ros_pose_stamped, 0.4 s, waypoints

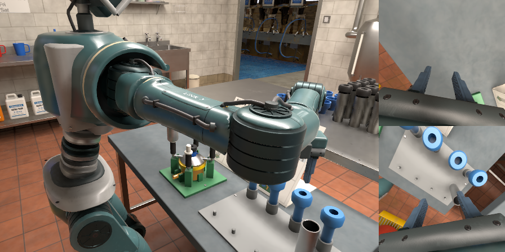R 377 -414 229, 0 0 -100, 77 -64 0, 65. L 369 330 134, 0 0 -100, 79 -62 0, 46. Base. Camera -132 -722 601, 50 76 -40, 84 -55 1
right_pose: {position: {x: 0.3767, y: -0.4139, z: 0.2292}, orientation: {x: -0.905, y: -0.425, z: 0.001, w: 0.002}}
right_gripper: {position: 0.0645}
left_pose: {position: {x: 0.3693, y: 0.3296, z: 0.1341}, orientation: {x: 0.900, y: 0.436, z: -0.002, w: 0.001}}
left_gripper: {position: 0.0464}
base: {forward: 0.0000, left: 0.0000, turn_left: 0.000}

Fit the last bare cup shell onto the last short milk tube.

right_pose: {position: {x: 0.3691, y: -0.4904, z: 0.1699}, orientation: {x: -0.905, y: -0.425, z: 0.001, w: 0.000}}
left_pose: {position: {x: 0.3694, y: 0.3296, z: 0.1341}, orientation: {x: 0.900, y: 0.436, z: -0.002, w: 0.001}}
base: {forward: 0.0000, left: 0.0001, turn_left: 0.000}
